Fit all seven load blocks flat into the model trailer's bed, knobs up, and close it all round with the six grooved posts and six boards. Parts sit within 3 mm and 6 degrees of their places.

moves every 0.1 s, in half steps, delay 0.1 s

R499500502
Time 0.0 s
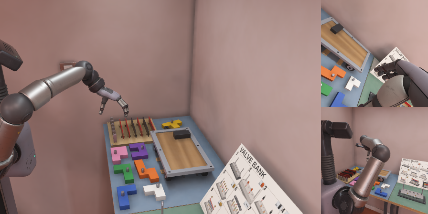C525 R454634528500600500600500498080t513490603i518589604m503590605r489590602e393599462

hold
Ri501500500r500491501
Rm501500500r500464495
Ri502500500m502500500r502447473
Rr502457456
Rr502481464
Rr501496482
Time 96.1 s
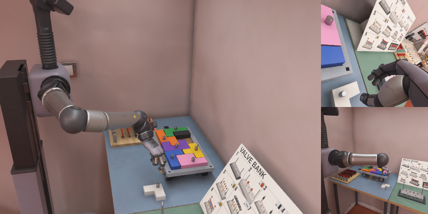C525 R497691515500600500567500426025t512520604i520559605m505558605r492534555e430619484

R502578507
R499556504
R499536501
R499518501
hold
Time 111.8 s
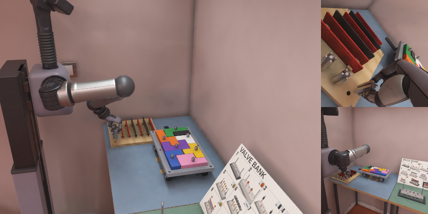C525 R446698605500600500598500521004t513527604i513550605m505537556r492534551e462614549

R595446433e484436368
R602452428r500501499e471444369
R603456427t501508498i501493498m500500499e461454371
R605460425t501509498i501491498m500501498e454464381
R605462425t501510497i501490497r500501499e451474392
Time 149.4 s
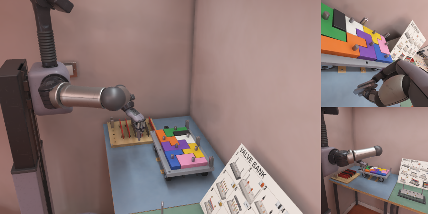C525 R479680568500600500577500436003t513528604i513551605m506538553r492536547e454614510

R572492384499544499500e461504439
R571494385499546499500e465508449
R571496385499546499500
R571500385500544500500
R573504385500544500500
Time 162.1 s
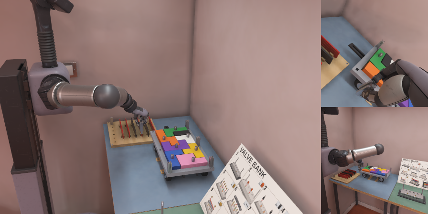C525 R483680583497599514598500521004t513527604i514549605m506538552r492536547e450609504

R578496401
R578500401
R571508408
R562514421
R543520445
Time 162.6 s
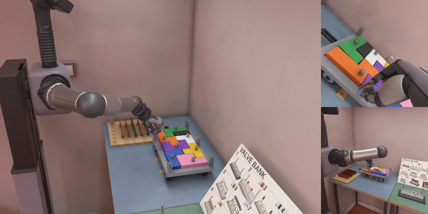C525 R497681565497599514598500521004t513527604i514549605m506538552r492536547e440611492

R526520466
R512516484
hold
hold
hold
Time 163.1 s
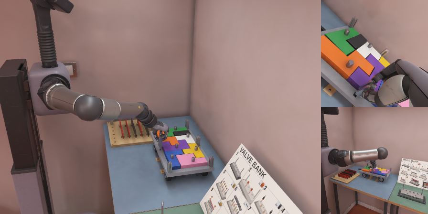C525 R501684560498599514598500521004t513527604i514549605m506538552r492536547e439612491

hold
R499498504500504503500
R499500504497506506500
R499500504497506506500
R500500503
R500504503t502513496
R499508501
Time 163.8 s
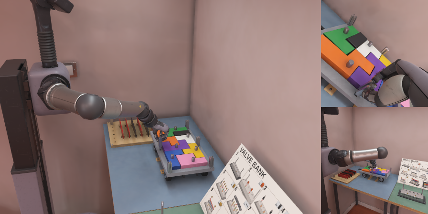C525 R501684560495599513598503518004t513527604i514549605m506538552r492536547e440611493

R497512503e500512497
R499512501
R499514501
R499512501
R499514501
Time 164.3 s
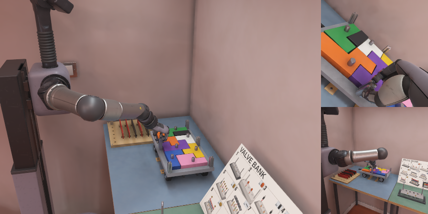C525 R501687560495599513598503518004t513527604i514549605m506538552r492536547e441613493

R499512501
R499510501
hold
hold
hold
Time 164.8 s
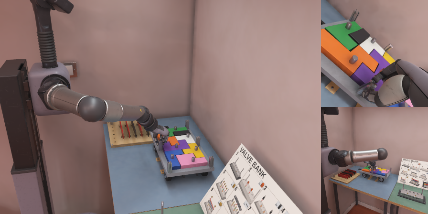C525 R501689560495599513598503518004t513527604i514549605m506538552r492536547e441614493

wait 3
R499500501
hold
hold
Rt502508498i501493498
Rt500501500i500499500
Rt500499500i500501500
R499498501t500497500i500502500
R499486501t500496500i500503500
R499470501t500494500i500506500m500500501r500499501
R497450503t500496500i500506500m500497503r500499504
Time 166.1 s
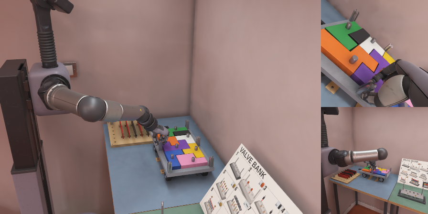C525 R501688560495599513598503518011t513522605i513554605m506538552r492535547e441613493

R493440510500496500500t500498500m500499507r500498505
R479452532500486500500i499502500m500499507r500499505
R462472555499476499500i499501500m500500505r500500504
R446492576496464499500m500500504r500500503
R437500589496458499500m500500502r500500502
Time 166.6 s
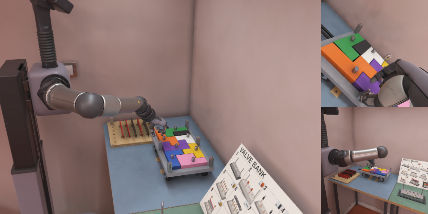C525 R496679568494599511595502530014t513520605i513558605m506536561r492534554e441609494

R431506595497456497500
R430510596497454497500
R430512596497454497500
R430514596499454499500m499501501e540498554
R429516598499454499500e542502561
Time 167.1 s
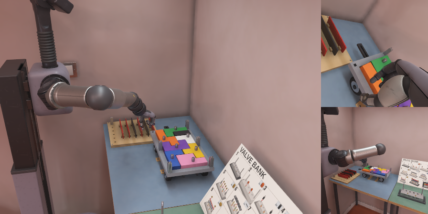C525 R479682590493600506578502562015t513520605i513558605m505536562r492534555e449607504

R429516598499454499500
R430516596498454496500
R430516596498456496500
R430518596498456496500
R429520598500454497500
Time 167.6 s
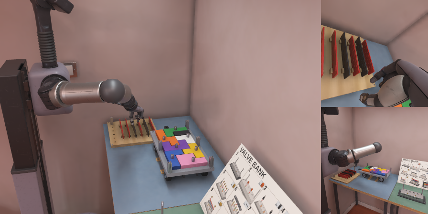C525 R466685608494600502556502583015t513520605i513558605m505537562r492534555e458607520

R429520598500454497500
R429520598500454497500
R430520596501454496500
R429522595501454496500
R429522595501454496500
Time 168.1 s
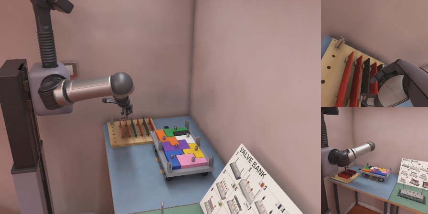C525 R451690629496600500524501597015t513520605i513558605m505537562r492534555e462609542

R429524595501454496500
R429526595501456496500
R430528593501456496500
R435528587501460496500e467506609
R443526576501464496500e465506593
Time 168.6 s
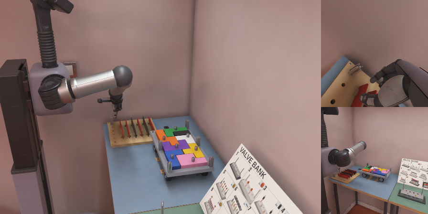C525 R437696649499600499491500600015t513520605i513558605m505537562r492534555e458609567

R458524557501474499500e474518566
R473520535501482499500e485522540
R488512516e495520517
R495506506
hold
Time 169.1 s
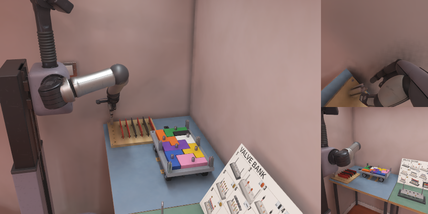C525 R431700657500600500478500598015t513520605i513558605m505537562r492534555e454613576

hold
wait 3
R500498497
hold
hold
hold
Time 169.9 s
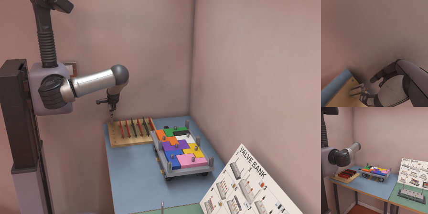C525 R431700656500600500478500598015t513520605i513558605m505537562r492534555e455613576

R500514500
R500526500t500505500i500496500
R499536501t500504499i500496499
R499534501t500503500i500497500
R500526500t500503499i500497499
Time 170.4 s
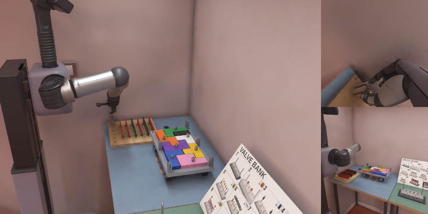C525 R431706656500600500478500598010t513524604i513555605m505537562r492534555e454616577

R500516500t500507498i501493498m500500498r500500499
R500506500t499500500i500499500m501500500r500500501
Rt500503500i500497500m500500499r500500499
Rt501507498i501493498m500500497r500500497
Rt501509498i501491498m500500497r500500497
